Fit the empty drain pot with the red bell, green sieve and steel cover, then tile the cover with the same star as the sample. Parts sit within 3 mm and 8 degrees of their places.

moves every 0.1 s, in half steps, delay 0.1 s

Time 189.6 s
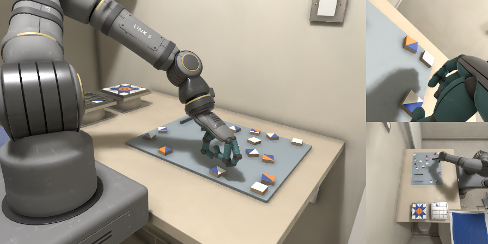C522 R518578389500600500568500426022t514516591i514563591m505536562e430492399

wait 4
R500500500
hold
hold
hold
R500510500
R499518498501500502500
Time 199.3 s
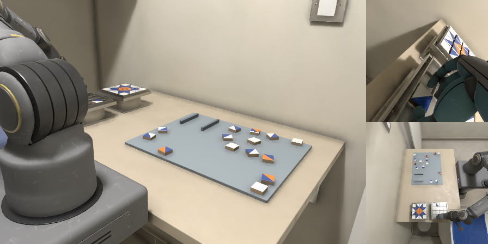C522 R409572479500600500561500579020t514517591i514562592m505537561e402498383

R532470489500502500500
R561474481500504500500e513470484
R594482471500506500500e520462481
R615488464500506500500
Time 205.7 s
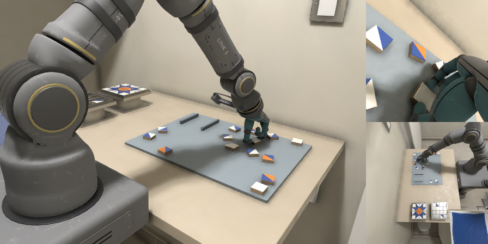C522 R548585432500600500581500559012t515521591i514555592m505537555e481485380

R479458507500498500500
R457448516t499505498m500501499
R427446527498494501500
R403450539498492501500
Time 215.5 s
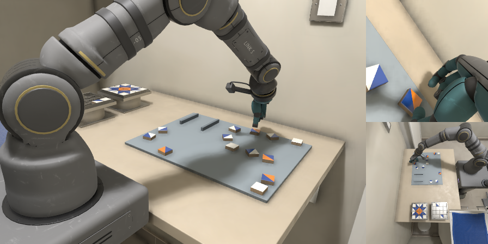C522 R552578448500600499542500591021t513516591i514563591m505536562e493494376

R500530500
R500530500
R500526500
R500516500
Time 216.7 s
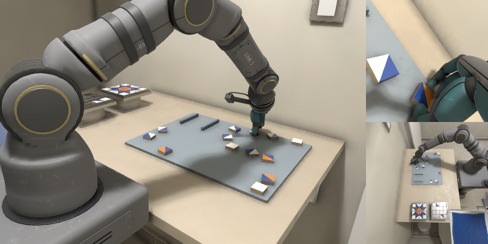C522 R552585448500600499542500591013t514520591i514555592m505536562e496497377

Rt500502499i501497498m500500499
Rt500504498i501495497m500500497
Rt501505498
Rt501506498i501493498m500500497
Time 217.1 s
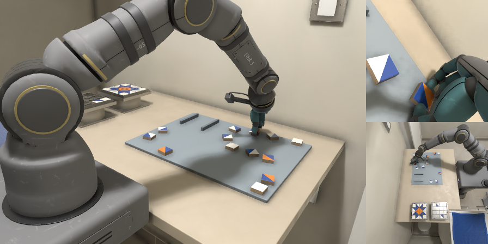C522 R552585448500600499542500591013t514521590i515555591m505536561e496497377

Rm500500497
Rt500505498
Rm500500497
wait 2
R500486500i501492497m500500498
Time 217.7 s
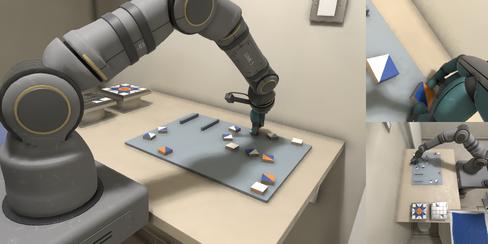C522 R552585448500600499542500591012t515521591i515555592m505536556e496497377

R494472500
R472456505500502500500
R446448510m500501498
R413448515500504500500
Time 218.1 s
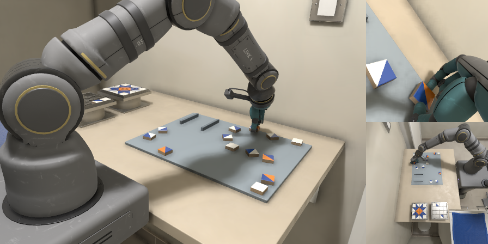C522 R551581449500600499542500591012t515521591i514555592m505536554e494495376

R387452520500506500500
R372460521500508500500
R364466523
R362472523501506502500
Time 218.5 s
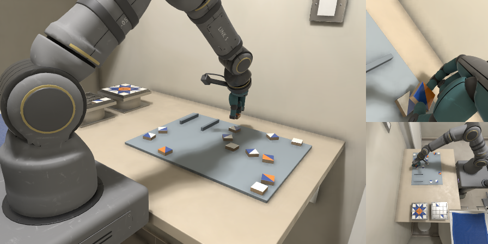C522 R534573452501600500545500589013t515521591i514555592m505537553e482484377

R360476524501506502500
R360480524501508502500
R360482522498508501500
R360484524
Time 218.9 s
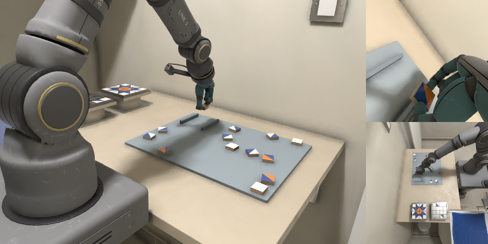C522 R510569456500600500548500588013t515521591i514555592m505537553e466476379

R359484525500506500500
R357486526500506500500
R357488526500508500500
R357490526500508500500e388510497
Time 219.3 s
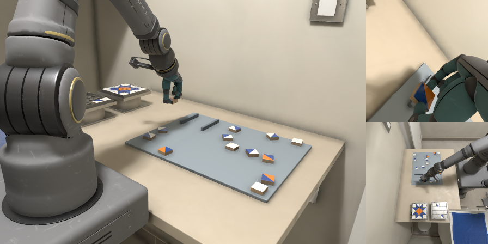C522 R484566461500600500552500585013t515521591i514555592m505537553e443474380

R357490526e391516494
R357490526500506500500e397522491
R357492526500506500500
R356496524500506500500
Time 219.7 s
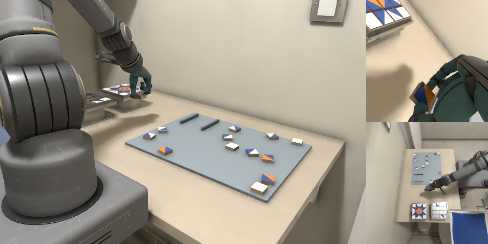C522 R463565465500600500555500583013t515521591i514555592m505537553e430476379

R356498524500506500500
R358500523500506500500
R362502523501506502500
R372504521501506502500
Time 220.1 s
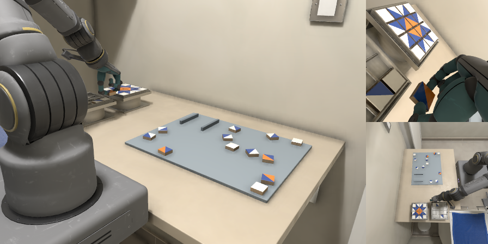C522 R439565470500600499558500581013t515521591i514555592m505537553e415482378

R389508519501506502500
R413510515
R441514510
R467510505t499505498
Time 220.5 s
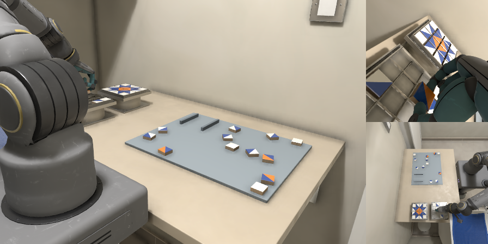C522 R419566473500600500561500579013t515521591i514555592m505537553e406489378

hold
hold
hold
hold
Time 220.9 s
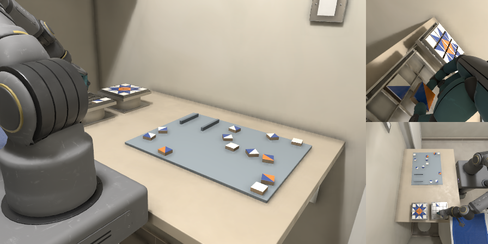C522 R414567474500600500561500579013t514521591i514556592m505537553e405491379

hold
hold
R504498500
hold
R504498500
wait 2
R504504498
R504510498
R504516498
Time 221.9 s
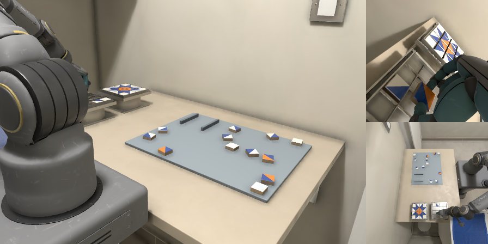C522 R415567474500600500561500579013t514521591i514556592m505537553e405491379

R504518498500498500500
R504518498
R504516498
R502514499
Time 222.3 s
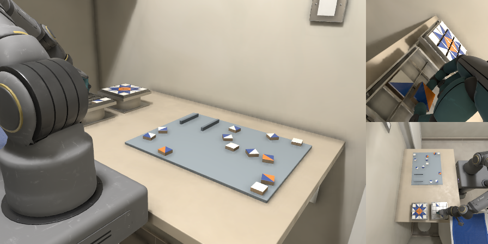C522 R415570474500600500561500579013t514522591i514556592m505537553e404492380

R503510501t499503498i501494497
Rt500501499i501498499
Rt500499500i500501500
Rt500498500i500501500
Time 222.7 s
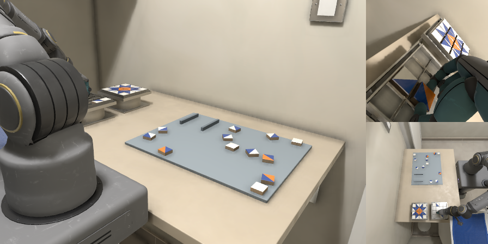C522 R415572474500600500561500580013t514522591i514556592m505537553e404492380

Rt500497500i500502500
Rt500497500i500502500
Rt499496500i499505500m500500501
Rt500497500i499504499m500499505
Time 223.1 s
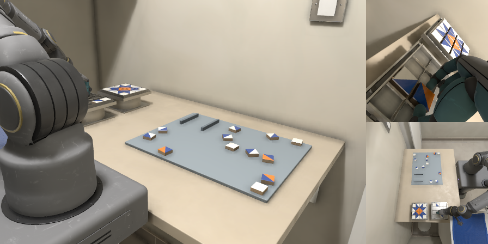C522 R415572474500600500561500580017t514519591i514558592m505537553e404492380

Rt500499500m500500505
Rm500500505
Rt500501500m500500505
hold
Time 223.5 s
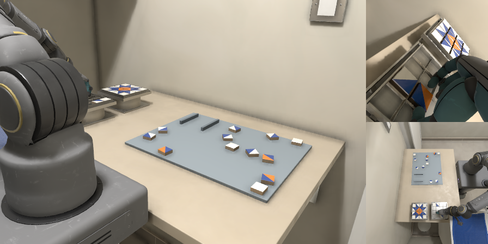C522 R415572474500600500561500580021t514516591i514562591m505537558e404492380

Rm500500503
Rm500500502
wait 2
R504486498
R512476497500502500500t500499500i500501500
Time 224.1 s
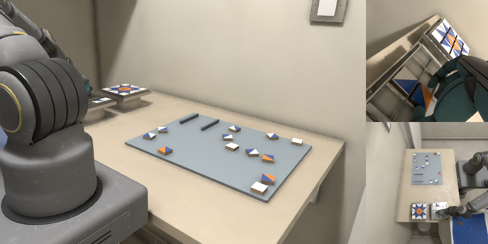C522 R415572474500600500561500580020t514517591i514562591m505537562e404492380

R537470491500506500500
R568474482500512500500
R599482471500516500500
R622488464500520500500
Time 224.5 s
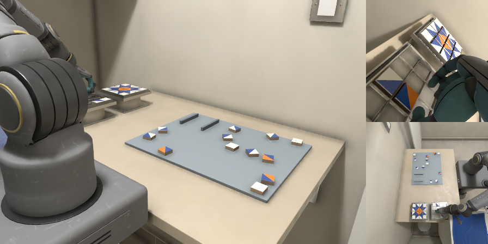C522 R422568472500600500564500577021t513516591i514563591m505537562e407488378

R634492459500522500500
R638494457500522500500
R639496454500524500500
R638500453499524498500
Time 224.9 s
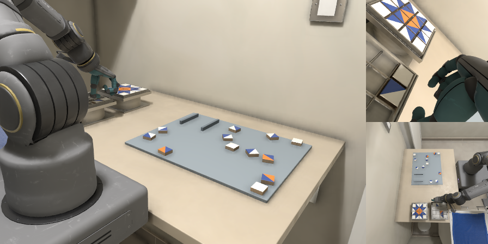C522 R441567466500600500572500570021t513516591i514563591m505537562e411484377

R637500449499524498500
R636502447499522498500
R635502445500524500500
R635504443500524500500
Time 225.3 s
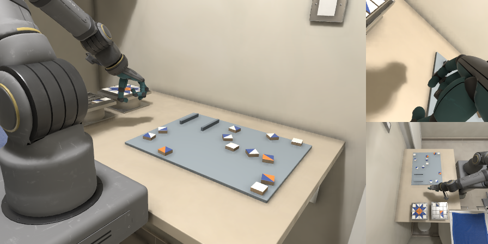C522 R463567458500600500581500559021t513516591i514563591m505537562e417480377

R634506441500524500500
R632506438500522500500
R631508436500522500500
R631508436500522500500
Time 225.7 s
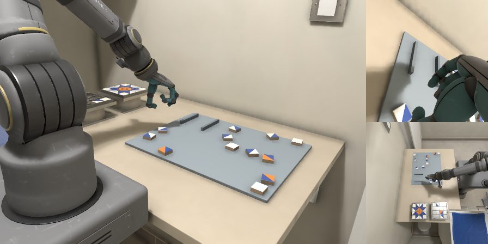C522 R488568446500600500589500546021t513516591i514563591m505537562e428477380

R630510432500524500500
R627510431499524498500
R626512429499524498500
R625514430499522498500
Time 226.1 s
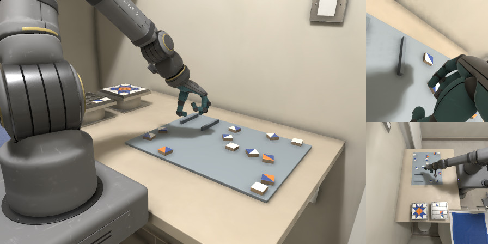C522 R507569436500600500594500535021t513516591i514563591m505537562e436476383

R623516426500522500500
R620520425500522500500
R611522429500520500500
R597526437500518500500
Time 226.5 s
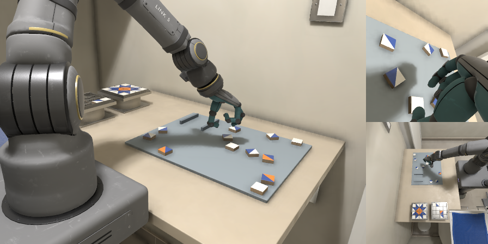C522 R530573422500600500598500521021t513516591i514563591m505537562e452478386

R573526452500514500500
R549526466500510500500
R525518481
hold
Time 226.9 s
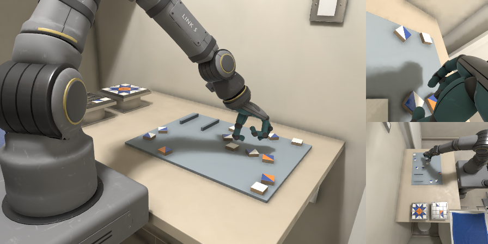C522 R541576415500600500599500514021t513516591i514563591m505537562e459480387

R504502498
hold
hold
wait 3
R499500498
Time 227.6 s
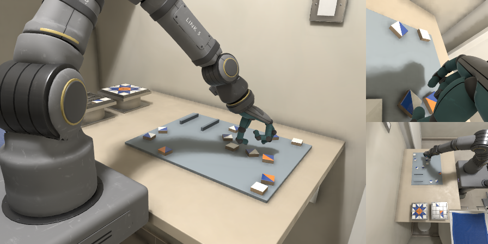C522 R543578414500600500599500513021t513516591i514563591m505537562e460480388

hold
hold
R500500500
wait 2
R500510500
R500518500
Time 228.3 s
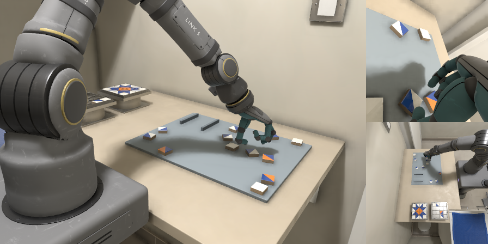C522 R542578414500600500599500513021t513516591i514563591m505537562e460480388

R500528500
R500532500
R502528499
R502522499
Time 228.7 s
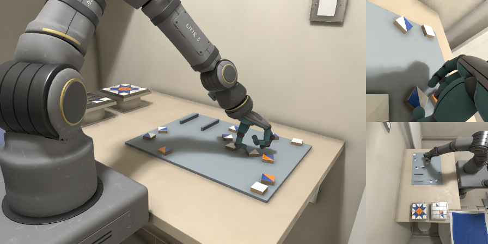C522 R542582414500600500599500513021t513516591i514563591m505537562e462482390

hold
R500506500
hold
Rt500503500i500497500
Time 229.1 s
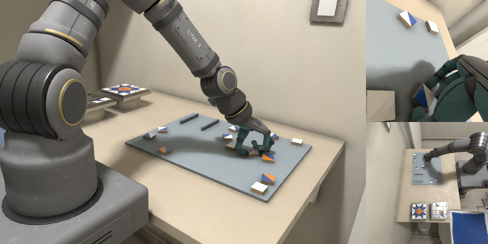C522 R542585414500600500599500513021t513516591i514563591m505537562e463483391

Rt501505500i501492500
Ri501490500
Ri501495500
Rt500500499i500499500
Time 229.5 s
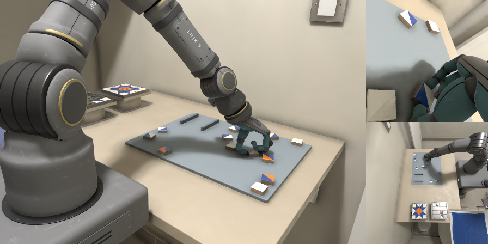C522 R542585414500600500599500513015t514520591i514557592m505537562e463483391

Ri500499499
Rt500502499i501496498m500500497
Rt500504498i501494497
Rt500505499i501495498
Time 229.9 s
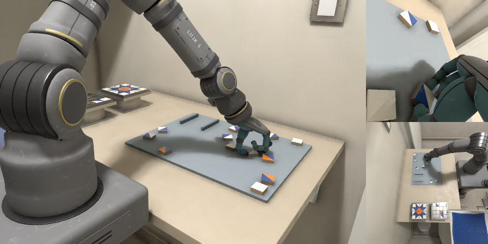C522 R542585414500600500599500513014t514519590i514555591m505537562e463483391

Rt500506498i501493498m500500497
hold
Rm500500497
Rt500505498m500500497
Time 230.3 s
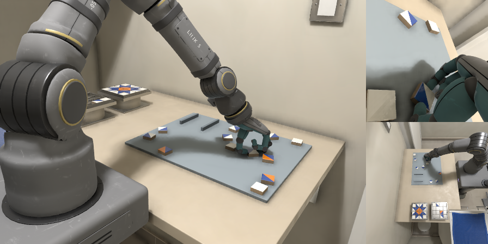C522 R542585414500600500599500513012t514521590i515556592m505537558e463483391

hold
hold
R500486500m500500498
R497472503
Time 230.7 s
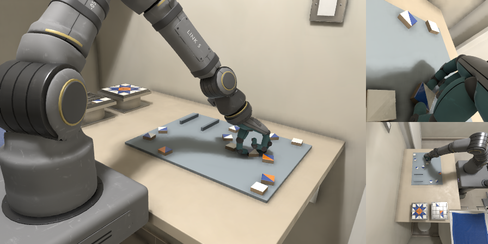C522 R542585414500600500599500513012t514521591i515556592m505537555e462483391

R480456515500496500500
R457448531500492500500
R428446550500486500500m500501499
R408452565500480500500
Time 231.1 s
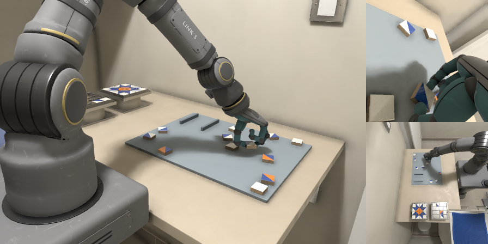C522 R538577417500600500599500516012t514521591i515556592m505537554e455479388

R391460572500478500500
R384468575500476500500
R381472572500476500500
R378476571500476500500
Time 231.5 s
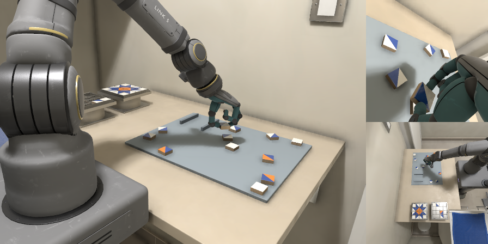C522 R522571428500600500596500527013t514521591i515556592m505538553e444477386

R375480568501476502500
R373482564501474502500
R372484563500474500500
R371486561500474500500
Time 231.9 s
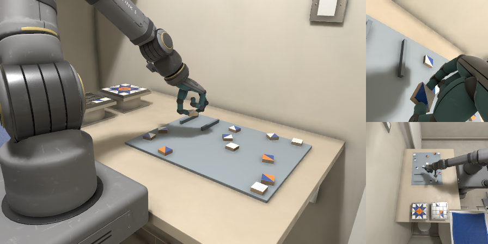C522 R501568440500600500591500540013t514521591i515556592m505538553e432476382

R368488558500474500500
R368490553501474502500
R367492550499474503500
R365494546501476502500
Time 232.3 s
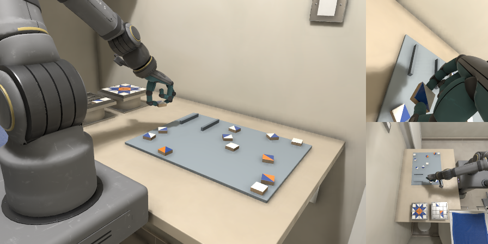C522 R479566450501600500584499554013t514521591i515556592m505538553e423477377

R364494542500476500500
R363496540500476500500
R363498536500474500500
R366502533501474502500
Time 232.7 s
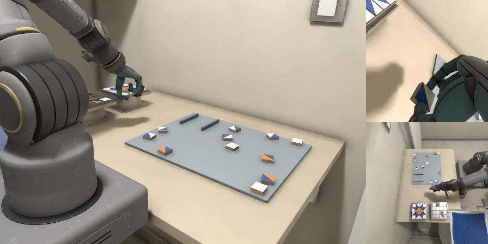C522 R456565458501600500576499565013t514522591i515556592m505538553e416479374

R375504527499476503500
R390508522501480502500
R416510516500484500500
R439514510500488500500
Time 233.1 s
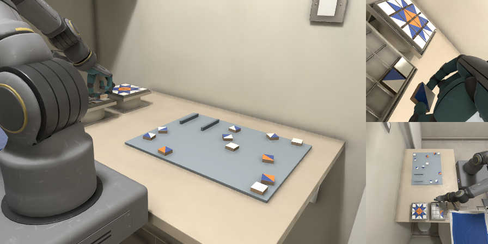C522 R434565463500600500566500575013t514522591i515556592m505538553e411482373

R467510505
R488506503
hold
hold
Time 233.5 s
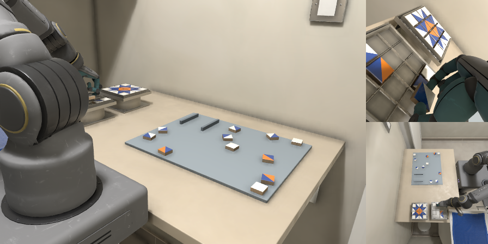C522 R426567465501600500562500579013t514522591i515556592m505538553e408484373

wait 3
R504498500
hold
hold
R502504499
R502510499501502502500
R502516499
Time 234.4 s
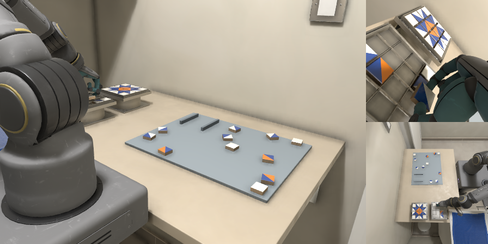C522 R426568465500600500562500578013t514522591i515556592m505538553e408484373

R502518499
R502516499
R502512499t500503499i501494497
Rt500501499i500498499
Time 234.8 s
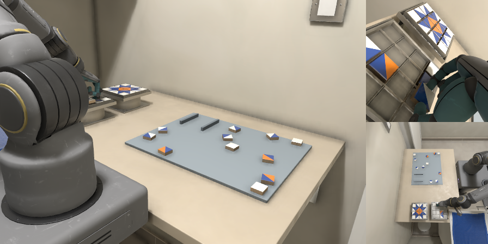C522 R426570465500600500563500578013t514521591i515556592m505538553e407485374

Rt500499500i500501500
Rt500498500
Rt500497500i500502500
Rt500497500i500502500
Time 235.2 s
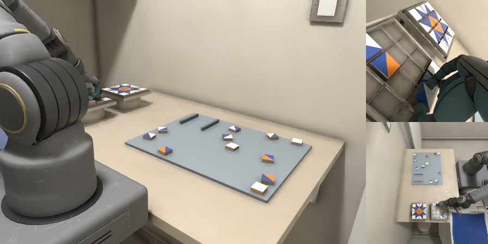C522 R426571465500600500563500578015t514520591i514557592m505538553e407486374

Rt499496500i499504500
Rt499498500i499504500m500499503
Rm500500505
Rm500500505
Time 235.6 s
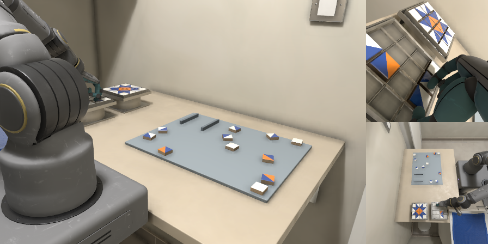C522 R426571465500600500563500578020t514517591i514561592m505537554e407486374

Rm500500503
hold
Rm500499501
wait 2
R510490498500502500500
R521482498500504500500t500499500i500501500m500500501
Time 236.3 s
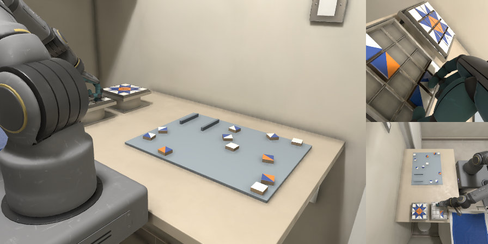C522 R426571465500600500563500578020t513517591i514562592m505536559e407485374

R546480496500508500500m500500502
R575484492500512500500m500500503
R605488486500518500500
R625490482500522500500
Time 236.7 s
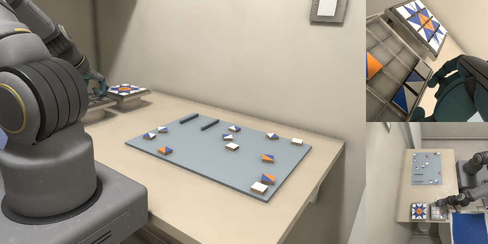C522 R432568464500600500566500576021t513516591i514563592m505536560e409484374

R636494477500526500500m500500501
R641496473500528500500
R642496471500528500500
R641496464500528500500
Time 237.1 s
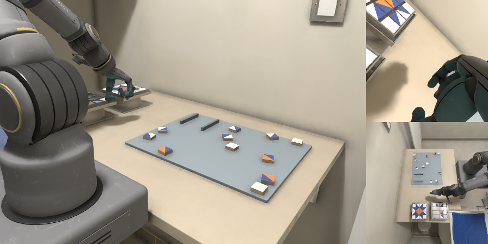C522 R454567461500600500575500566021t513516591i514563592m505536562e415481376

R642498460499530498500
R637500455499532498500
R635502450499532498500
R633502444500532500500
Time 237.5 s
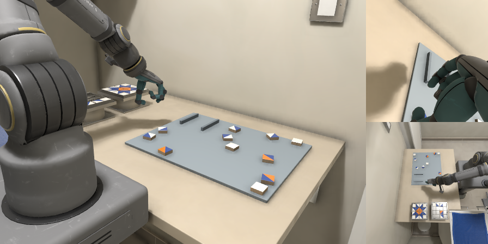C522 R477567454500600500586500552021t513516591i514563592m505536562e422479380

R630502439500532500500
R628504433500534500500
R625504426500534500500
R620506419500536500500
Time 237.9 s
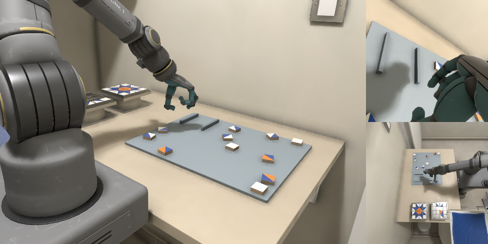C522 R502568442500600500595500532021t513516591i514563592m505536562e431479385

R614506411500536500500
R608506407500536500500
R601508399499536498500
R594510393499536498500
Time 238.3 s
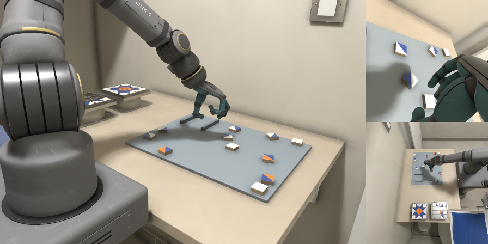C522 R518569429500600500599500514021t513516591i514563592m505536562e437479387

R586512385499538498500
R580514382500538500500
R570516377500538500500
R563520376500536500500
